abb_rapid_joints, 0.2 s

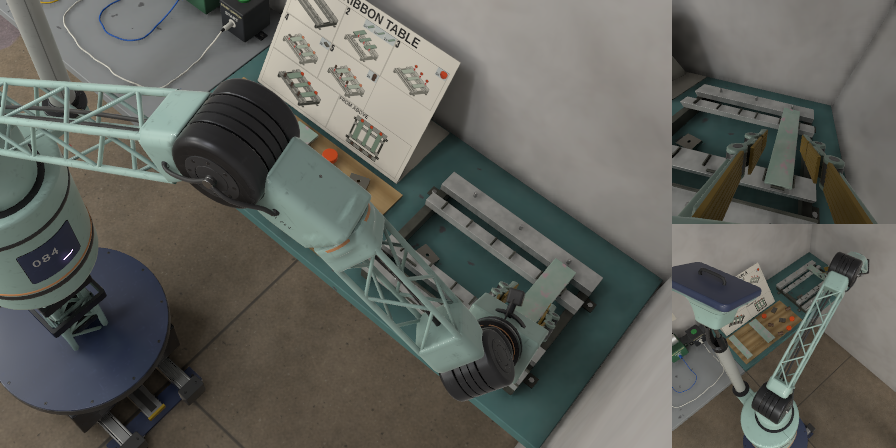R joints -15 58 75 64 56 56, 936 503 108, -4 76 -65, 99 9 5, 65. Torso joints 165. Base. Camera 1013 -201 1349, -31 41 -86, 74 67 5
MoveAbsJ [-15.0,58.4,74.6,63.9,56.0,56.0], vmax, fine, tool0;
g_MoveTo 65.4;
Set_torso [164.8];
Set_base [0.0,0.0,0.0];

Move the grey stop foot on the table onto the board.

MoveAbsJ [-16.3,57.4,71.8,54.6,60.1,48.7], vmax, fine, tool0;
Set_base [0.2,-0.1,0.0];
